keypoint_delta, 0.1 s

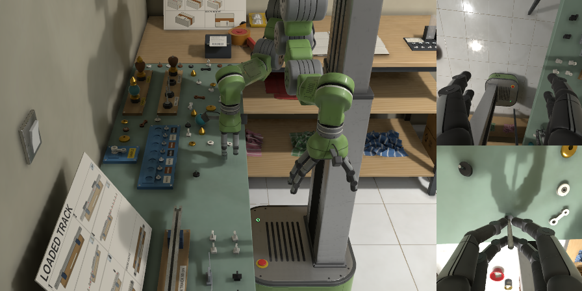R 33 969 1421, 0 100 0, 2 0 100, 5, tips 18 -10 147, 18 12 148, -18 5 146, -18 -6 146. L 252 807 1036, 0 100 0, -100 0 -7, 126, tips 18 74 147, 18 -74 147, -18 -74 147, -18 74 147. Base. Camera 1016, 0 56 83, 100 1 0

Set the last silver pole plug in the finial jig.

R499497503499499505499499495t500511495i500484493m500489495r500511495 L500500500500500500500500500
